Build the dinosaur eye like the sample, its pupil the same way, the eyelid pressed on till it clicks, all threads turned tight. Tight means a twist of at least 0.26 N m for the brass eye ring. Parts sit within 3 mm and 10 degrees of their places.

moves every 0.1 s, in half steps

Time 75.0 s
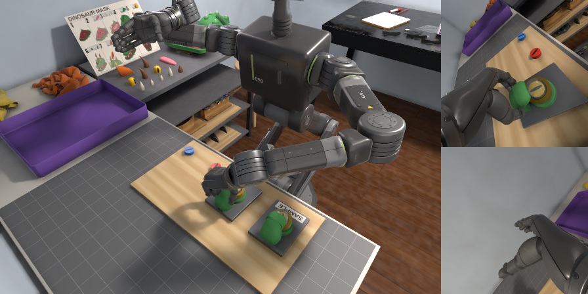C542 R443576441496510401400501504096t515488623i521606624m504606625r487607622l472604602e425605540 L497670386502600501575499434041t515484624i524427625m506429625r490457556l478458551e587612381

hold
L502496501
L502494501
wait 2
L502496501t501480497i499510498m500510497
Lt500501500i500501500m500501500
Li500499500m500499500
L502494501t500501500i500498500m500498500
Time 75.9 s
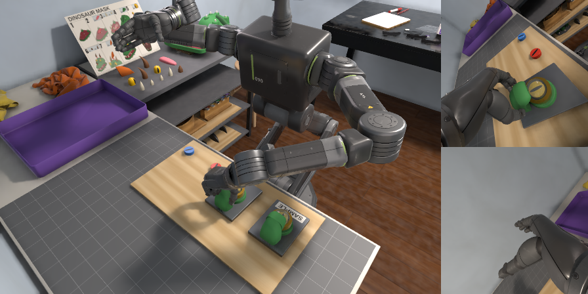C542 R444576441496510401400501504096t515488623i521606624m504606625r487607622l472604602e425605540 L497670386502600501575499434045t515486624i524426625m506428626r490457556l478458551e587612381

L502482501t500501500i500498500m500498500
L504466502t500502500i500498500m500498500
L505446504503494499500t500506500i500492500m500491500r500502503l501502502e506472502
L506430507506486496500t500509500i500487500m500486500r500503504l500501503
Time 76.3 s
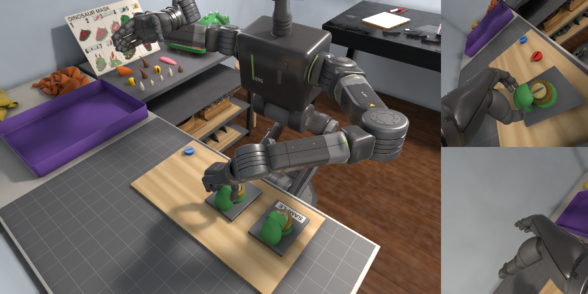C542 R444576441496510401400501504096t515488623i521606624m504606625r487607622l472604602e425605540 L497664386502600501576499435051t515489624i524422625m506424626r490458557l478458551e588610381

L513422510515470489500t500510500i500486500m500485500r500502506l501502505
L522422516524452484500i500492500l500501504
L528436516530440484500e543466507
L529448519533438488500i500499500r500500502l500500502
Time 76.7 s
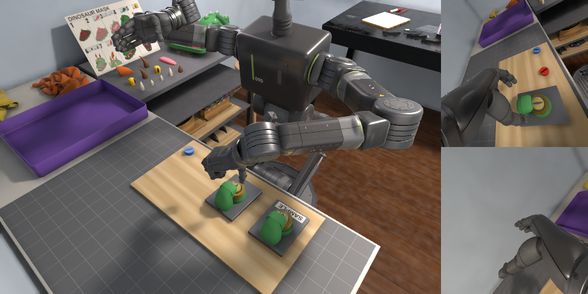C542 R444576441496510401400501504096t515488623i521606624m504606625r487607622l472604602e425605540 L501650389508598516591499459074t515498624i524409626m507409626r490460563l478460556e594602382

L532458518534438490500r500500502
L532464518535438493500r500500502l500500502
L532466518534442497500r500500502
L529470519532448500500
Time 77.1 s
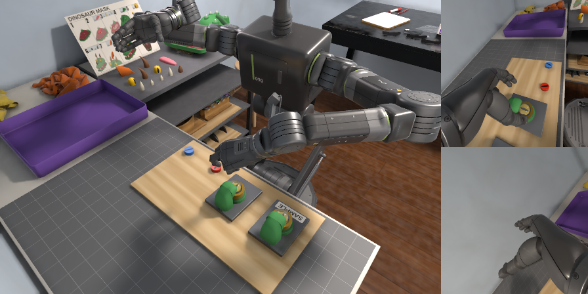C542 R444576441496510401400501504096t515488623i521606624m504606625r487607622l472604602e425605540 L506642394500591541600500500075t515499624i524408626m507409626r490460565l478460559e607601385

L524472514527454503500l501500501e560498518
L521476513523462503500
L515476511516472502500l501501501
L511478509512480503500
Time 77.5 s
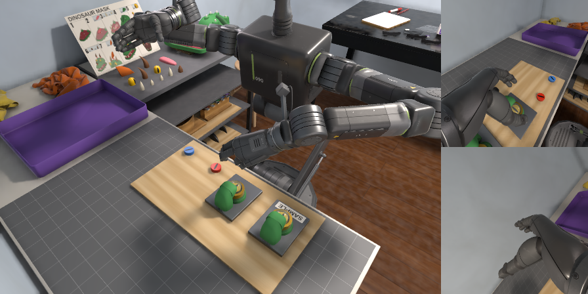C542 R444576441496510401400501504096t515488623i521606624m504606625r487607622l472604602e425605540 L510637397485583553596500527075t515499624i524408626m507409626r490460566l479461560e618601388

L507482505
hold
L501496503500500500500
hold
